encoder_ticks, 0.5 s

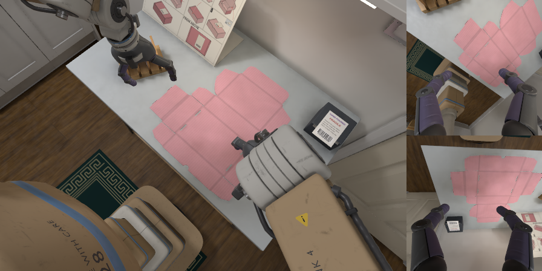R joints 126 14 -114 95 -65 22 83, 449 -134 1125, 21 8 -97, 1 100 8, 92, tips 0 -57 146, 0 52 147. L joints 125 28 -114 99 -67 23 -63, 441 201 1116, 14 -13 -98, 69 -69 19, 92, tips 0 56 146, 0 -52 147. Torso joints 571. Base. Camera 256 -121 1670, 27 20 -94, 67 -74 4
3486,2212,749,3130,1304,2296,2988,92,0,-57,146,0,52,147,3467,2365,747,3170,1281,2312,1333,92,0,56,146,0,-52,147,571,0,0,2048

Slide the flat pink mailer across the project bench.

3364,2247,709,3133,1418,2065,2959,66,0,-42,146,0,39,147,3340,2394,798,3243,1314,2063,1842,66,0,42,146,0,-39,147,571,0,0,2048
